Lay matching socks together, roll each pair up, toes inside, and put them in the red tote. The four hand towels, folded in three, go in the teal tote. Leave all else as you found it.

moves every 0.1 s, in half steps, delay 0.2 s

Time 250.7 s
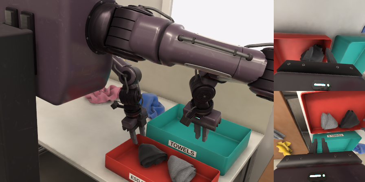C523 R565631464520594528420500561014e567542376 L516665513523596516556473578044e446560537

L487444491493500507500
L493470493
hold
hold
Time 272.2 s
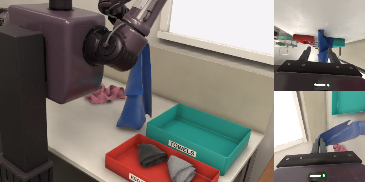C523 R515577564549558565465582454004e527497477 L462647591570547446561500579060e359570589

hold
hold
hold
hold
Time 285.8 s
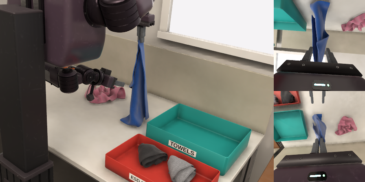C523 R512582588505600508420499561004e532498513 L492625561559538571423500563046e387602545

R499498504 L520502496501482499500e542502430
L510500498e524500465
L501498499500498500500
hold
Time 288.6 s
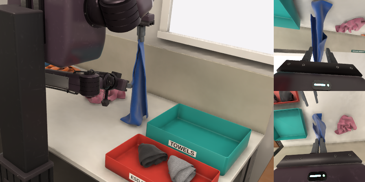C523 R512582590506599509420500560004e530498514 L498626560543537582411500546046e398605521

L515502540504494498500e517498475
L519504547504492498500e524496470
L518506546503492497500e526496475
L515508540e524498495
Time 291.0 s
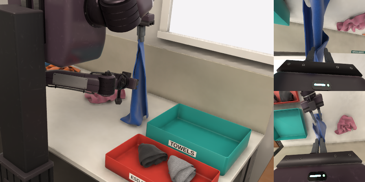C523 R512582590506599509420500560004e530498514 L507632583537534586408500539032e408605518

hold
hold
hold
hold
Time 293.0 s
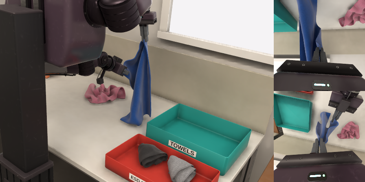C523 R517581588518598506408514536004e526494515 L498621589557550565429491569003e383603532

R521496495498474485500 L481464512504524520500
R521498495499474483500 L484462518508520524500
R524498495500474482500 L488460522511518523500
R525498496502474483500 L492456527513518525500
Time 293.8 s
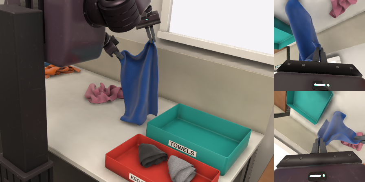C523 R527581587536592514407537499004e525489512 L491604599557565550461468586003e381602540

R526498501500474482500e501494493 L502462534513518525500
R524498503502472483500e501492493 L507466531513518525500
R523498504502474483500 L509468529513518525500
R520498505503474481500 L510472528517516520500
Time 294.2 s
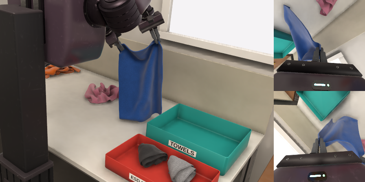C523 R533581588545586523415550482004e524486510 L491596607551571549480455587003e401605536

R519500503505476483500e517506493 L511476526521516516500
R517498505508476483500e529514491 L510476528525518514500
R517498508508476483500e533518490 L513476528525518511500
R519500509508476483500e535520491 L517478526525518511500
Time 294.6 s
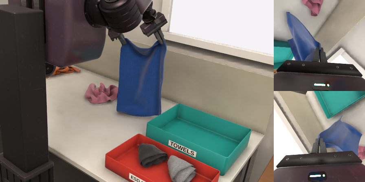C523 R538581590551579534427561468004e525485508 L494590613545573551499443582003e409603544

R519500509508478483500e536522490 L518480527525518511500
R519500509509478484500e536524487 L519480530525516511500
R516500509508476483500e537524482 L520482529525518511500
R516500509508476483500e539526481 L521482527525518511500
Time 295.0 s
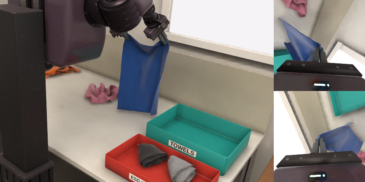C523 R542582592553570548442571460004e533489506 L497586620546567558515429569003e407600555

R516498509506478484500e539528481 L520484526523518510500
R512498508506482487500e530522484 L515490522520514507500
R507500504505488491500e521516489 L512494514516510506500
R503500500503494494500e511512494 L505496507
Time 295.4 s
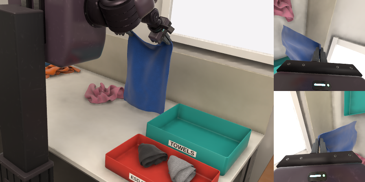C523 R546582596551560562461580455004e543495500 L502582628549559564532420551003e401592570

L500496500
hold
hold
hold
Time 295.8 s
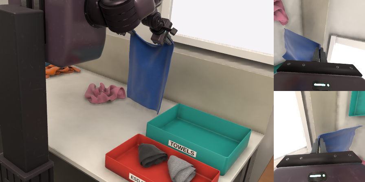C523 R547582596550557565465582455004e544496499 L503582630549557565535418546003e400591572

hold
R499498499
R497498500500498500500
hold
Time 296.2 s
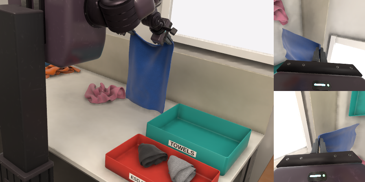C523 R547582596550557565465582455004e544496499 L503582630549557565535418546003e400591572

hold
hold
hold
hold
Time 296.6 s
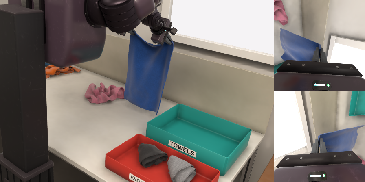C523 R547582597550557565465582454004e544496499 L503582630549557565535418546003e400591572

hold
hold
hold
hold
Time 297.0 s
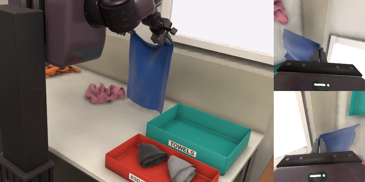C523 R547582597550557565465582454004e544496499 L503582630549557565535418546003e400591572

hold
hold
hold
hold
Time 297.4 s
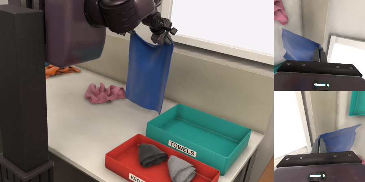C523 R547582597550557565465582454004e544496499 L503582630549557565535418546003e400591572

hold
hold
hold
hold
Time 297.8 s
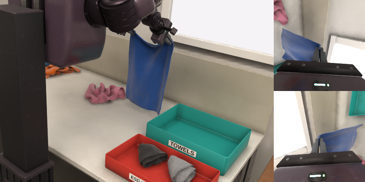C523 R547582597550557565465582454004e544496499 L503582630549557565535418546003e400591572

hold
hold
hold
hold
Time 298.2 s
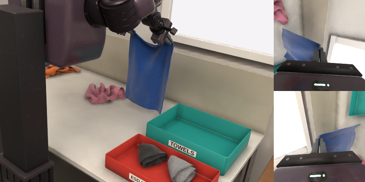C523 R547582597550557565465582454004e544496499 L503582630549557565535418546003e400591572

hold
hold
hold
hold
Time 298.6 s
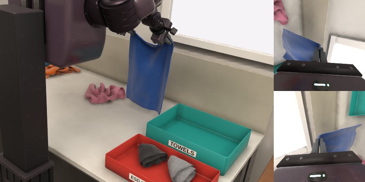C523 R547582597550557565465582454004e544496499 L503582630549557565535418546003e400591572

hold
hold
hold
hold
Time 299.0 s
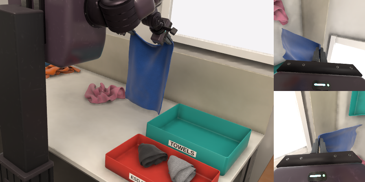C523 R547582597550557565465582454004e544496499 L503582630549557565535418546003e400591572

hold
hold
hold
hold
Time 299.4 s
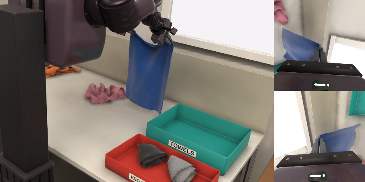C523 R547582597550557565465582454004e544496499 L503582630549557565535418546003e400591572

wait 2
R501500499 L500498500
R510500507e510516501 L505498510
R521498513e520530499 L510498522501502501500
R529500518e525534493 L514500529
R529504515e522536493 L514502529
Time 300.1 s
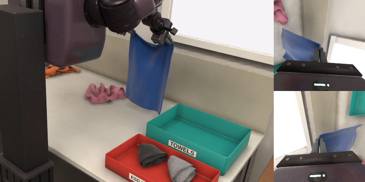C523 R548582598550557565465582454004e545497499 L504582631549557565535418546003e400590573

R514510505 L506508514
R498516493 L496516496
R486522485 L486524485
R483528480 L482530481
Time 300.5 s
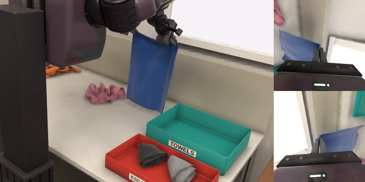C523 R553584601550558565465582454004e549503498 L507584637549558565536418545003e402589575

R482530478 L482530478
R483530477499500501500 L482528475499502501500
R480528471497500503500 L479528470497500503500
R475526464496500502500e500504503 L476524467497500503500
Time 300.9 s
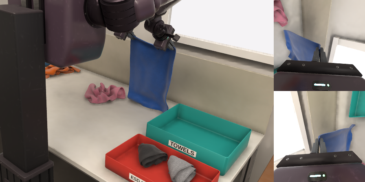C523 R550590598550557565465582455004e550506499 L504590633550557565535418545003e395588575

R471526460 L471526463497500503500
R468524461496500502500 L468526461496500502500
R468528461 L468528461497500503500
R471530460497500503500 L470530459496500504500
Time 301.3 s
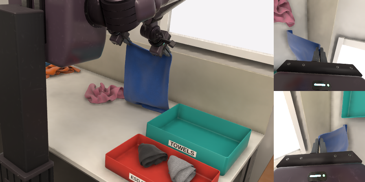C523 R545597590549560564464580452004e551509499 L498597626548560564537420547003e386589572

R470534459494500503500e500512506 L470532459496500504500
R471534458493498505500e498510509 L470534459496500504500
R467536456493500505500 L468536458493500505500
R465536455493500505500 L467538456493500505500
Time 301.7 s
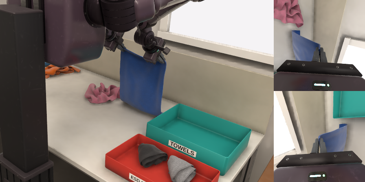C523 R538604581547563562462577450004e551511500 L491604617547563562539422550003e377588570

R465536455493500505500 L467538456495500506500
R467540456493500505500 L465540455495502506500
R467540456493500505500e495524514 L467540456495500506500
R467540456493500505500e492522517 L468540455493500505500
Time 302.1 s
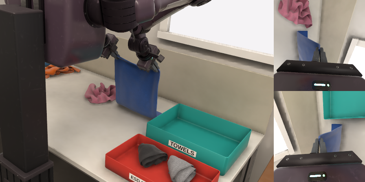C523 R531612572544568559459574446004e551517502 L484612608545568559541426553003e369585568

R467540456492500506500e495524512 L467538456492500506500
R468538455490500508500e499526510 L466540454489500509500
R466538454489500509500e499526507 L468542455489500509500e485504478
R466540454489500509500e496526507 L468540455489500509500e484500482
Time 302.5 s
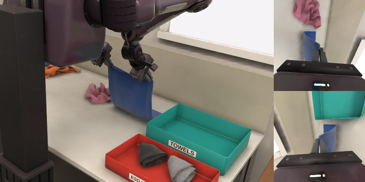C523 R524621564542572555456569443004e550521505 L477620600542572555544430557003e364581568

R468542455489500509500e495528509 L466542454489500509500e484500482
R467540456489500509500e496528507 L468542455489500509500e484502485
R467540456489500509500e496528507 L468542455489500509500e486502485
R468540458489500509500e495528506 L467540456489500509500e486502482
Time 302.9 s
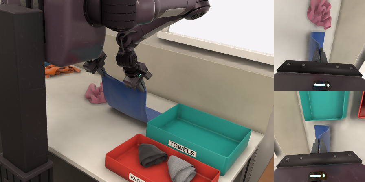C523 R517630555537579549452562438004e549527506 L470629591537579549548438562003e359580565

R468538458489500509500e496526504 L469540456489500509500e487508475
R469538456486500509500e499528499 L469540456488500511500e490518464
R469538456485500511500e510540482 L469540456486500512500e490524454
R470538459486500512500e513542477 L470538459486500512500e493526445
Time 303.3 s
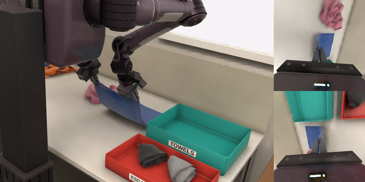C523 R509640545532585542448552432004e548535508 L462639581532585541552448568003e355580561

R471538460485500514500 L472538459485500514500e497532441
R471536460485500514500 L471538458485500514500e501530436
R471536460484498512500 L471538460484500512500e501530436
R470534462484500512500 L471536463485500511500e505526437
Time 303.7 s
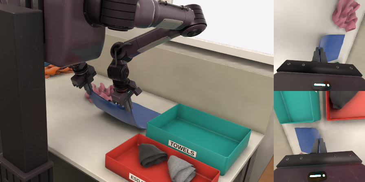C523 R504647537525591533444541428004e549542505 L457647573525591533556459572003e354584552

R476528470488500511500e502524489 L477528469488500511500e507524444
R485520478492500506500e506524484 L482520475492500509500e508516459
R494508486496500504500 L491510486496500504500e506510476
hold
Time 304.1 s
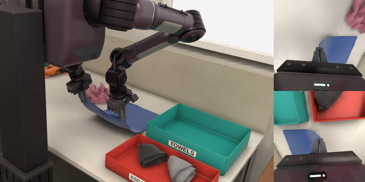C523 R498655529517596522442528424004e549547504 L451654565517596523559472576003e355588540

R500500497
R499500499
hold
hold
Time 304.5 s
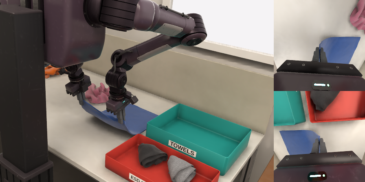C523 R497656528515597521441526423004e550548502 L450656564516597521559474576003e355589538

hold
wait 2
Le503506484
L500500497e503508467
Le503508457
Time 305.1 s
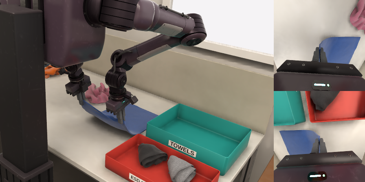C523 R497656528515597521441526423004e550548502 L450656564516597521559474576003e355589538

L500498497e504506460
Le505506464
Le505506467
R501498501499500501500 L501498501499500501500
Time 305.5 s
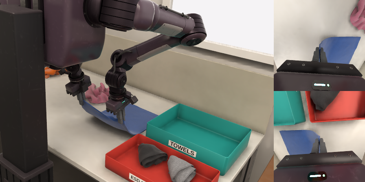C523 R497656528515597521441526423004e550548502 L450656564516597521559474576003e355590530

R506496508494500503500 L505494510496498504500
R511494518492500506500 L508494521493498507500
R514492526486500509500 L513494528488500511500
R517490529484500512500 L516492530484500512500
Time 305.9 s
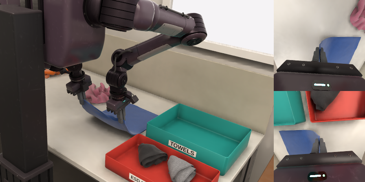C523 R498656529514597518441523423004e551547502 L450655566514597519559477577003e362594519

R520492529484500512500 L516494530482498514500
R520496529484500512500 L516496530485498514500
R518498527484500512500 L517496529485500514500
R518498527484500512500 L519498530484500512500
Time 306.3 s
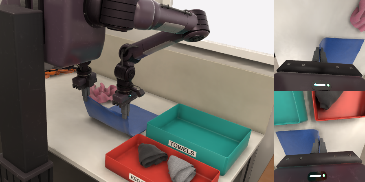C523 R501654535507599508440511421004e552544501 L453654572506599508560490579003e381601510

R520500529484500512500e491490516 L520502529484500512500
R521504527485500511500e488494519 L521506527486500512500
R521508527485500511500 L518508527486500512500e548504551
R521514524485500511500 L518512527486500512500
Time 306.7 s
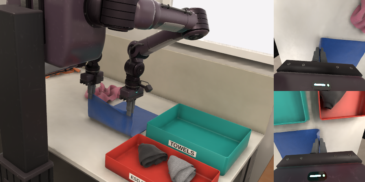C523 R506654542497600496440495421004e551542503 L458655579497600495560505579003e398605515

R521516524486500512500 L520516526486500512500
R518516522488500511500 L518516525488498511500
R514514518490500508500 L514510518490498508500
R509508511493500505500 L508506510493500505500
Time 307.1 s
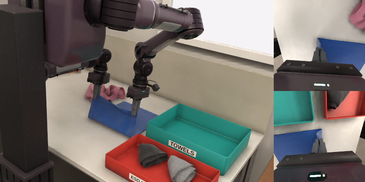C523 R511657548489598485441481422004e547544507 L463658585488598485559520578003e409605526

hold
L499500499
hold
R500500497
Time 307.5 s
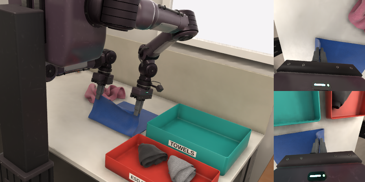C523 R513659552485597480442474423004e544546510 L465660588484596479558526577003e413604532

hold
R500498497 L500496500
Re500504503 L499496499e506508503
Re503508500 Le507520501
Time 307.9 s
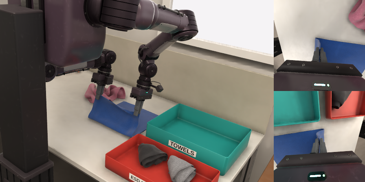C523 R513660551485597480441475423004e544546510 L465660588484597479558526577003e413604532

Re506512500 Le507528501
Re506514500 Le509530502
Re504516498 Le511530502
Re504516498 Le510528504
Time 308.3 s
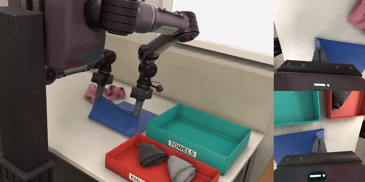C523 R513659551485597480441475423004e545547509 L465659588484597479558526577003e414608531

R499500499e501512501 L499500499e509522505
Re499508501 Le506514505
hold
hold
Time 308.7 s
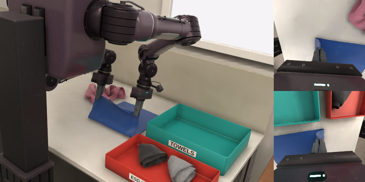C523 R513660552485597480441475423004e547550508 L465660588484597479558526577003e415615531

hold
hold
R503506503 L503504506
R508512510497500500500 L509512511499500501500
R514520515496500502500 L514520518
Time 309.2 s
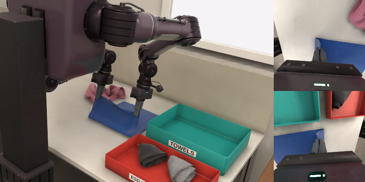C523 R513660552485597480441475423004e547551508 L465660588484597479558526577003e415615531

R517524520 L515524522499500501500
R517526520499500501500 L515526522499500501500
R516526518497500503500 L514526521499500501500
R514524515 L512524516499500501500
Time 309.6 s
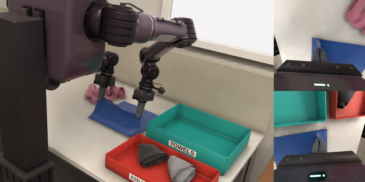C523 R516664555484596478442473423004e543554512 L468664592483596478558527577003e418614535

R511524512499500501500 L509522514
R510524509 L508522512
R507524507501500499500 L508524510
R507522507 L506524508501500499500
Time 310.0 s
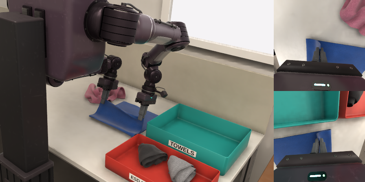C523 R519670559482596477442471424004e538558515 L471670596482596477558529576003e420613541

R507522507503500497500 L505522507
R506522505 L505520507503502497500
R504522501 L503520506
R503518500501500499500 L501518501501500499500
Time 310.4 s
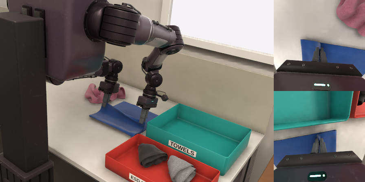C523 R521675562483596478442472424004e534562517 L473675598483596478558528577003e421612544

R501510499 L501510501
R500504497 L499504499
hold
hold
